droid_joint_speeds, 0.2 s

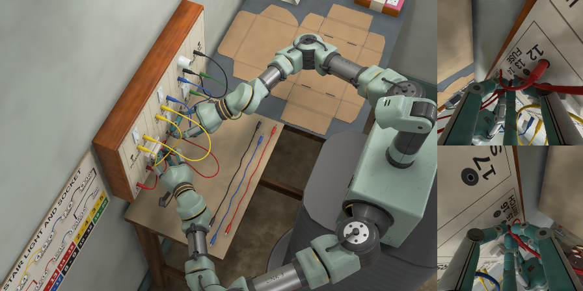R joints 70 28 -78 106 42 -54 -49, 630 31 206, 70 58 -42, -71 59 -38, 7, tips 0 -13 147, 11 4 144, -9 3 143. L joints 74 50 -90 107 11 -20 -25, 629 107 204, 72 -65 -25, 70 68 22, 8, tips 0 13 147, 12 -5 145, -9 -4 144. Torso joints 366. Base. Camera 155 766 1660, 20 -45 -87, -91 -41 0

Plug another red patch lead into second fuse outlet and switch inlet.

[0.01, -0.01, -0.01, -0.07, 0.01, 0.06, -0.04, 1.00, 0.000, 0.000, 0.000, 0.000, 0.000, 0.000, 0.000, 0.000, 0.000, 0.03, -0.02, -0.02, -0.06, 0.01, 0.04, -0.01, 1.00, 0.000, 0.000, 0.000, 0.000, 0.000, 0.000, 0.000, 0.000, 0.000, 0.000, 0.000, 0.000, 0.00]
